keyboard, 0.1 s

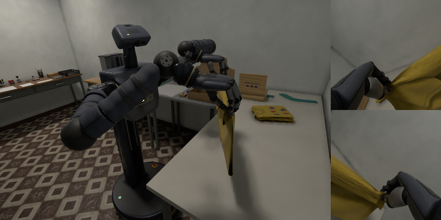R 171 215 442, 40 91 -10, 88 -42 -21, 0, tips 17 39 124, 24 52 126, 4 51 126, -12 47 121, -28 49 109. L 256 215 793, 40 91 -9, -88 41 22, 1, tips 14 -35 125, 21 -50 126, 4 -52 126, -12 -48 122, -27 -49 110. Base. Camera 561, -3 42 91, 100 8 0

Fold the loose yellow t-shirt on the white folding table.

R> a1 r3 w1 L> a1 r3 x1
